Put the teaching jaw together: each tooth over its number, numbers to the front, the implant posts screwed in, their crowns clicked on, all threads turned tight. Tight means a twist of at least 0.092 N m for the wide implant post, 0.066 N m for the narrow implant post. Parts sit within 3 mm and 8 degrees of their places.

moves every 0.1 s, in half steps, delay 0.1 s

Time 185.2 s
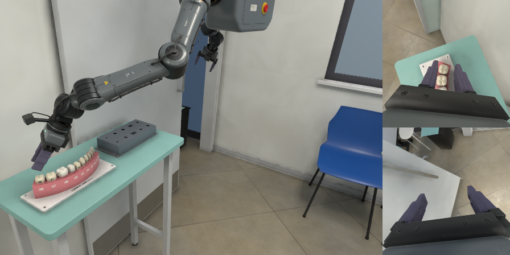C525 R525593680474584548593535490094e561497708 L385621432452583473449499586045e490544474

L547452565502468496500
L553466572501468498500e551538538
L553474577500468500500e547540546
L551480576500468500500
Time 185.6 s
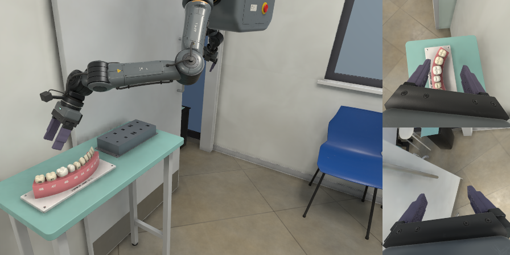C525 R525592680474584548593535490094e561497708 L397608447463584462428500569070e505553481

L547482570500470500500
L541486560500476500500
L531490547498482499500
L521494531498488499500
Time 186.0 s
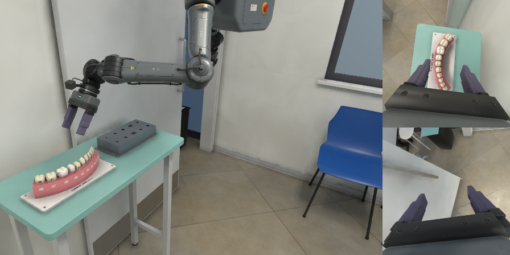C525 R525592681474584548593535490094e561497708 L406604460470584455416500555070e511556486

L509498513500494500500
hold
hold
hold
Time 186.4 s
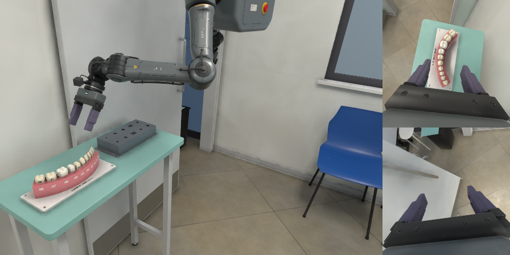C525 R525593680474584548593535490094e561497708 L409604464473584453413500550070e512557487

hold
hold
hold
hold
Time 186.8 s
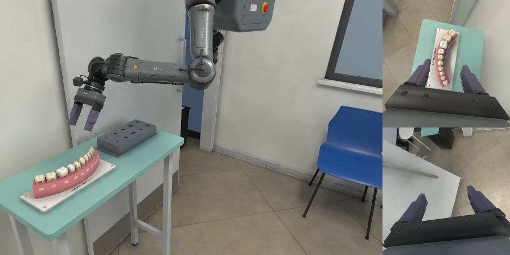C525 R525592680474584548593535490094e561497708 L409604464473584453413500550070e512557487

hold
hold
hold
hold
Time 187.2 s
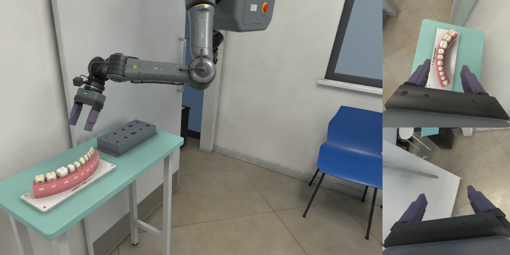C525 R525592680474584548593535490094e561497708 L409604464473584453414500550070e512557487

done
